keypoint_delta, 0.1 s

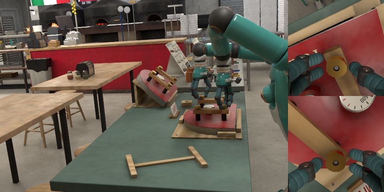R 263 412 1704, 0 100 0, -86 0 -51, 38, tips 0 -28 146, 12 27 147, -12 27 147. L 331 412 1493, 0 100 0, -67 0 -74, 37, tips 0 28 145, 12 -26 147, -12 -26 147. Base. Camera 522, -2 22 97, 100 8 0

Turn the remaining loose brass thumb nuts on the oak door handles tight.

R500500500491500493510500505t500506500i500493500m500494500 L500500500505499506495499493t500496501i500505500m500505500 B500500500
